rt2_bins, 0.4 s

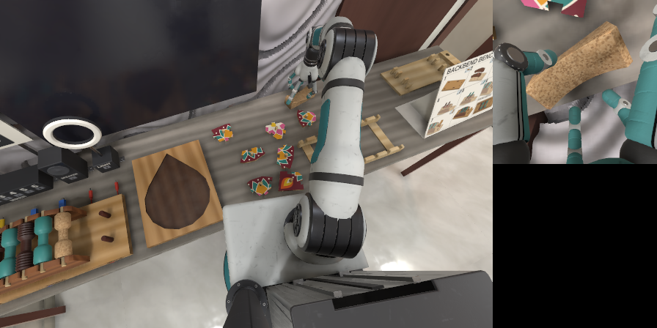R 714 -200 68, 0 0 -100, 92 40 0, 76, tips 0 -46 147, 112 -36 130, 27 37 146, -27 37 146, -112 -37 129. Base. Camera 5 176 844, 43 -7 -90, -16 -99 0

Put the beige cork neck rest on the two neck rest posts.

0 129 128 105 128 128 128 150 128 134 128 128 128 128 127 125 128 131 125 128 128 128 128 128 128 128
